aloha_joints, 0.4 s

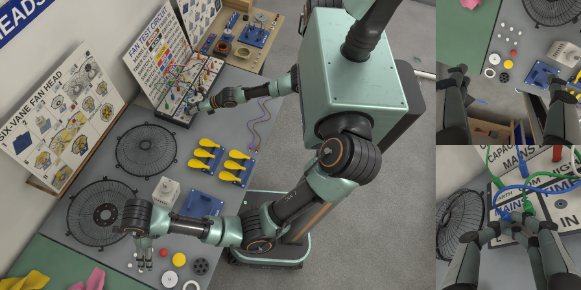R joints -12 8 75 -4 -12 136, 486 -316 855, 79 -8 -61, -40 -81 -42, 0, tips 0 -9 144, 12 10 145, -12 -8 140. L joints 25 17 88 16 -114 89, 527 342 1080, 0 0 -100, 0 -100 0, 126, tips 0 75 145, 12 -74 147, -12 -74 147. Torso joints 931. Base. Camera 355 581 2070, -1 -51 -86, -100 -5 5
[0.441, 0.289, 1.538, 0.286, -1.982, 1.561, 1.00, 0.000, 0.075, 0.145, 0.012, -0.074, 0.147, -0.012, -0.074, 0.147, -0.207, 0.145, 1.316, -0.063, -0.207, 2.379, 0.00, 0.000, -0.009, 0.144, 0.012, 0.010, 0.145, -0.012, -0.008, 0.140, 0.931, 0.000, 0.000, 0.000]

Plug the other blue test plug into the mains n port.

[0.447, 0.285, 1.531, 0.280, -1.983, 1.558, 1.00, 0.000, 0.075, 0.145, 0.012, -0.074, 0.147, -0.012, -0.074, 0.147, -0.190, 0.116, 1.234, -0.485, -0.137, 2.725, 0.00, 0.000, 0.021, 0.124, 0.012, -0.015, 0.132, -0.012, -0.017, 0.134, 0.930, 0.000, 0.000, 0.000]
